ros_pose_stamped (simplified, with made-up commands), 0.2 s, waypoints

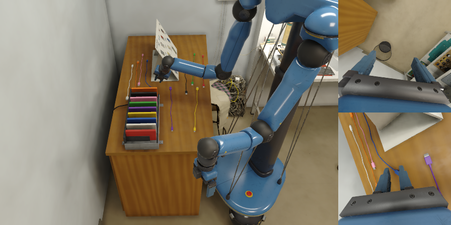R 400 -559 833, 9 -51 -85, -76 53 -39, 25. L 565 297 928, 0 0 -100, 0 100 0, 94. Base. Camera 945 822 1915, -30 -67 -68, -91 42 -1
right_pose: {position: {x: 0.3999, y: -0.5586, z: 0.8334}, orientation: {x: 0.412, y: -0.870, z: 0.260, w: 0.073}}
right_gripper: {position: 0.0246}
left_pose: {position: {x: 0.5649, y: 0.2972, z: 0.9282}, orientation: {x: 0.000, y: 1.000, z: 0.000, w: 0.000}}
left_gripper: {position: 0.0940}
base: {forward: 0.0000, left: 0.0000, turn_left: 0.000}

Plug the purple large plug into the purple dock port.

right_pose: {position: {x: 0.3954, y: -0.5574, z: 0.8335}, orientation: {x: 0.342, y: -0.902, z: 0.258, w: 0.061}}
left_pose: {position: {x: 0.5650, y: 0.2972, z: 0.9281}, orientation: {x: 0.000, y: 1.000, z: 0.000, w: 0.000}}
base: {forward: 0.0001, left: -0.0001, turn_left: 0.000}
